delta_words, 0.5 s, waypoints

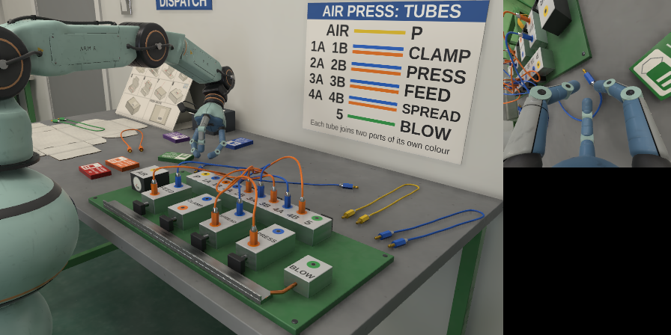R -134 371 1163, -15 69 -71, 14 72 68, 26, tips 0 -21 147, 18 10 146, -18 11 146. Base. Camera 406, 0 34 94, 100 0 0

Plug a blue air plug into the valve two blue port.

R left 7 down 25 near 24 tipnear 1 close 1t500500500i500500500m500500500 B500500500
